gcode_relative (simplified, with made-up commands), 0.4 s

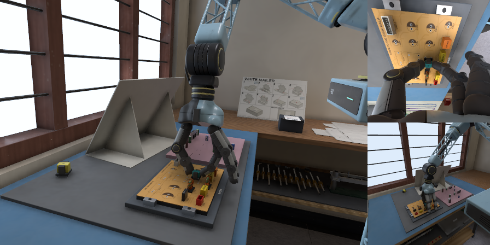R 506 254 71, -5 18 -98, -100 -7 3, 15, tips 0 -21 175, 30 95 176, 0 17 177, -30 96 176. Base. Camera 346 827 330, 33 -92 -23, -94 -35 6

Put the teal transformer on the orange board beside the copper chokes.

G91 G1 X0.1 Y2.0 Z-4.3 A0.0 B0.0 C0.0 S0.5
